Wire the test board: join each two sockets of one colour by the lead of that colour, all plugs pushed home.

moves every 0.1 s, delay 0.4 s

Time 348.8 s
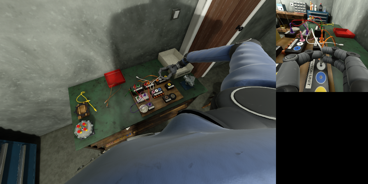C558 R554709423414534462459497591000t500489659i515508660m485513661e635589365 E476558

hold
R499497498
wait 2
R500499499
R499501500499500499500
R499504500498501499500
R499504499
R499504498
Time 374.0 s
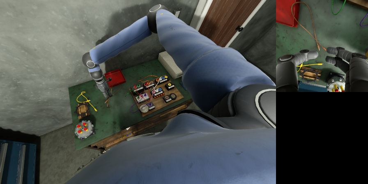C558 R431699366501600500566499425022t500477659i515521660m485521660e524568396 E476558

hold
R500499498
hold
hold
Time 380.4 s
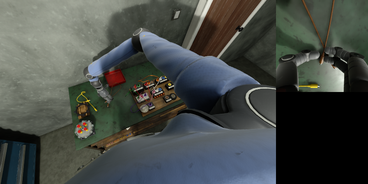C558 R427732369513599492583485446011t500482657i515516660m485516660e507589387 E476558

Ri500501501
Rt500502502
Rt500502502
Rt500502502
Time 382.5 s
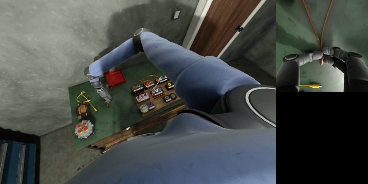C558 R425732370509599494583489446000t500490657i515510657m485514658e509589388 E476558

R499496499
R499492499
R500490499i500495498m500492498e501493502
R500492499t500505497i500498500m500495500e501493502
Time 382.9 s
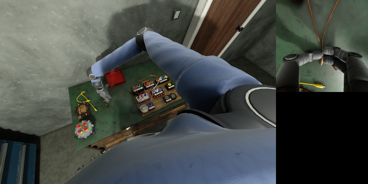C558 R422732372500600500584499445000t500490657i515510657m485514658e512589389 E476558

Rt500504498i500499500m500496500
Rt500503499i500500501m500498500
Rt500503499
hold
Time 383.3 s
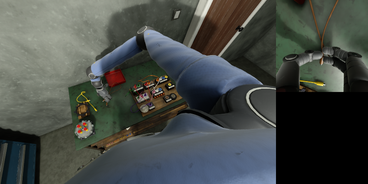C558 R422730372500600500584500445000t500490658i515510658m485514658e513587389 E476558

R500497498
R500485498500501500500
R499470499500502500500
R499454500500505500500
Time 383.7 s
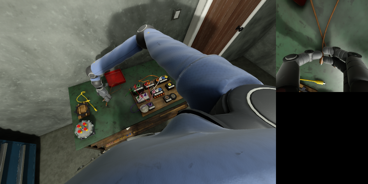C558 R422729372500600500584500445001t500489659i515511659m485514659e513586390 E476558

R500443499499508501500t500503498
R500436499498509501500e515465510
R500434500498510500500
R500434501498511499500m500497499
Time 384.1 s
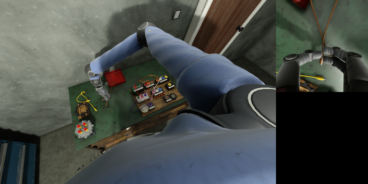C558 R422725372500600500583500444001t500489659i515511659m485514659e515582391 E476558

R501434501498512500500t500504497i500498499
R501434501498513500500m500496499e512466505
R501433501497513500500t500505497i500497499
R500432501497514500500
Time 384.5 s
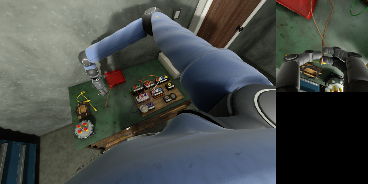C558 R422699372498600499576501435001t500489659i515511659m485514659e521567396 E476558

R501433502497515500500t500506496i500497498m500495498e512466501
R500434503497515499500i500497498e510464500
R500432503497515499500t500507496i500496498m500494498
R500433503497516499500t500507495
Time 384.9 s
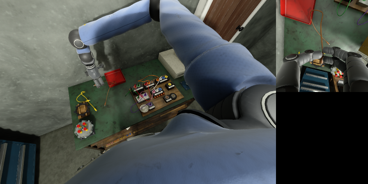C558 R423666373496600497560500420000t500489659i515511659m485514660e528551398 E476558

R499432505497517500500t500508495i500496498m500493497
R499433505496517500500i500495498e507465495
R499435506496517499500t500509494e506456492
R502442508496517499500i500495497m500492497e509446488
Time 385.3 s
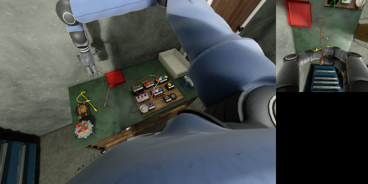C558 R424638375495600494541497409000t500489659i515510659m485514660e533536398 E476558

R506451511496518499500e515443485
R513465516497518499500t500510493i500494496m500491496e521452486
R520480520497518499500e525466489
R525491523496518499500t500511493e528475491
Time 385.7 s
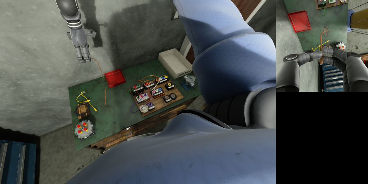C558 R424612377493599491519493402000t500490659i515509659m485513660e537519396 E476558

R527497525496518499500e528481492
R530500525496518499500t500512492i500493496m500490495e530491496
R533500526496518499500e531491495
R539500530496518499500i500494497m500490496e535496496
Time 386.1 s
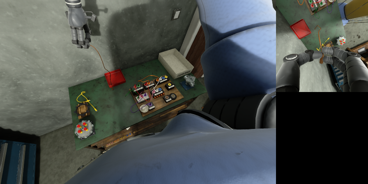C558 R428594384492599489491488401000t500490659i515509659m485513660e546498390 E476558

R546499533496518498500t500508495i500497499m500493498e539506499
R552500536496518498500t500506496i500498499m500495498e541510499
R557500539496517498500i500498499e540511498
R557500538496517498500t500504497i500500499m500496499e537511497
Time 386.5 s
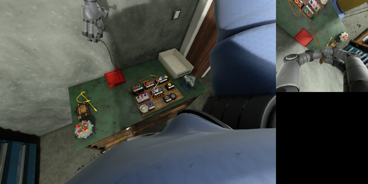C558 R443593397489598484461481410000t500490659i515508659m485513659e559491386 E476558

R557501538496517497500e529500493
R558501538496517497500e525495491
R557499537496516497500e523502494
R559500537496516497500e520507497
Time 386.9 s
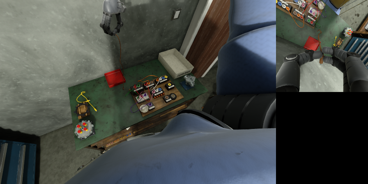C558 R465594414486597481437476426000t500490659i515509659m485513660e578494385 E476558

R560501538496516496500e515507498
R558501536496515496500e508507500
R555500534496515496500e502501499
R549499530497514497500e495495500
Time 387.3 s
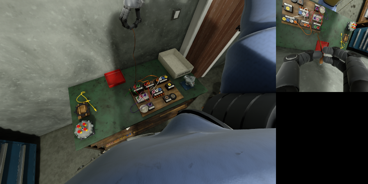C558 R488594429484596479421474444000t500490659i515510659m485513660e592494381 E476558

R545499527497513497500e491498503
R539499523497513496500e489504506
R533499520497512496500e486506508
R531502518497511496500e482506509
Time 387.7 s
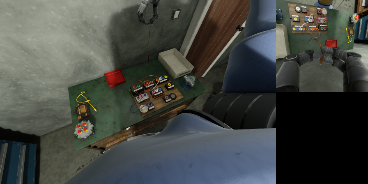C558 R517596448482595475408474470000t500490659i515510659m485513660e598496380 E476558

R530505517497511497500e479502509
R525514513497510497500e482508510
R521523510497510497500e486519513
R515525506497509497500
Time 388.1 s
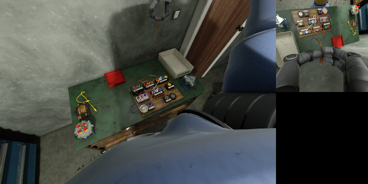C558 R535596460480594474403477490000t500490659i515510659m485513660e597496380 E476558

R510520503498507498500
R503510500499504499500
R500502497
hold
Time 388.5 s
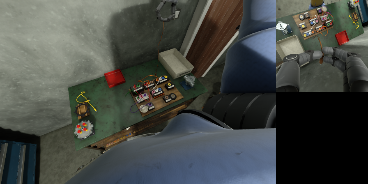C558 R547602467479594472402480508000t500490659i515510659m485513660e593499383 E476558

hold
hold
hold
hold
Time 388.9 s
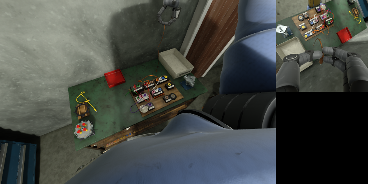C558 R550609469479593471403482515000t500490659i515510659m485513660e593503384 E476558

R499499497
hold
hold
hold
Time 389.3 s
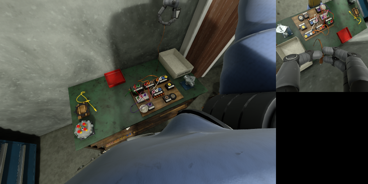C558 R550608469479593471403482515000t500490659i515510659m485513660e593503385 E476558

hold
hold
hold
hold
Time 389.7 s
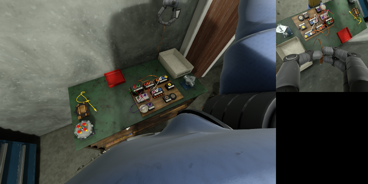C558 R550608469479593471403483515000t500490659i515510659m485513660e593503384 E476558

R496505482498502501500
R492512465496503502500
R491516452493504503500
R489518446490506505500e533520493
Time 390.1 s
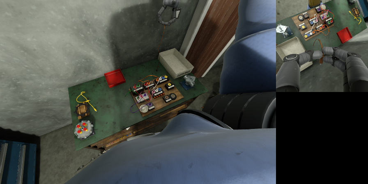C558 R550608469479593471403482515000t500490659i515510659m485513660e593503384 E476558

R487522444487507505500e530524494
R486523446486507506500e526529496
R486528449484507506500
R487533452483507506500
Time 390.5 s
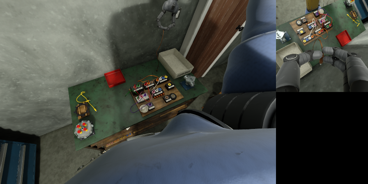C558 R547613456476591466404482520000t500490659i515510659m485513660e605507381 E476558

R488541458483507505500
R489548467482507505500
R490554478482507505500e484542516
R491557487483506505500e472542521
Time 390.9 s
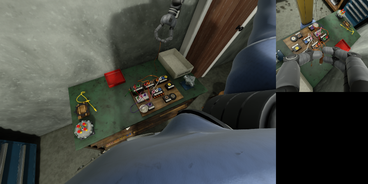C558 R542622436467583455407480531000t500490659i515510659m485513660e619518378 E476558

R492559490483505504500e462546524
R493560489484505504500e458549522
R495559488486504503500i500498500e456548519
R496558487488504502500e455549516
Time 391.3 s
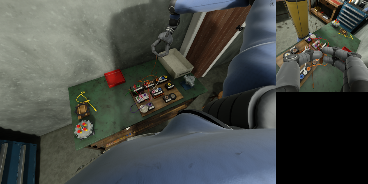C558 R536641420456566439412484545000t500490659i515510659m485513660e620535381 E476558

R497559486491503502500
R498556488494502502500
R499552491497501501500
R499542495
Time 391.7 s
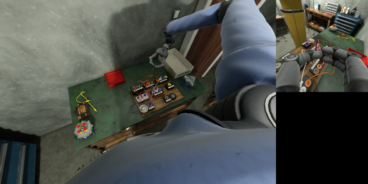C558 R533670415447544427417493555000t500490659i515510659m485513660e604554389 E476558

R500531496
R500521497
R500509498
R499501498
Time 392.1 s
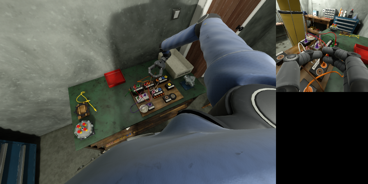C558 R532693411444534424419497558000t500490659i515510660m485513660e589576392 E476558

hold
hold
hold
hold
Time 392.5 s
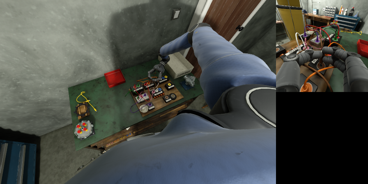C558 R532706410444534424419497558000t500490660i515510660m485513660e584584391 E476558

hold
hold
hold
hold
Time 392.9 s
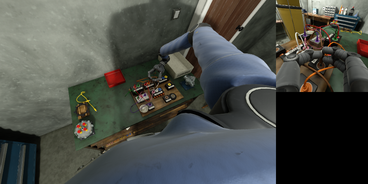C558 R532706411444534424419497558000t500490660i515510660m485513660e585584392 E476558

hold
R498498495498499503500
R497498493496499507500
R497498495497499505500e490510499
Re495506499
hold
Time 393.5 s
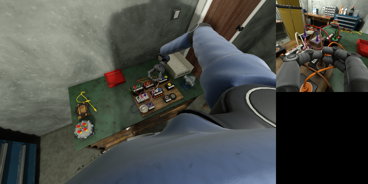C558 R532706411444534424419497558000t500490660i515510660m485513660e585584391 E476558

hold
hold
R499501500503501497500
R500503502505501494500
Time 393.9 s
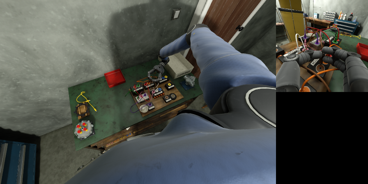C558 R531706409443527422418494557000t500490660i515510660m485513660e582585392 E476558

R501503501
R499503498
R498503497
R498502497
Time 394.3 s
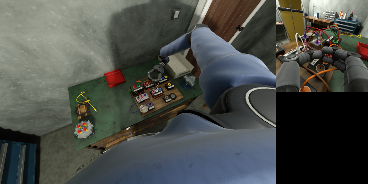C558 R531706410444530423418494558000t500490660i515510660m485513660e583585392 E476558

R499501497
Ri500498499
R501501499t500505497
R502501501i500497498m500495498
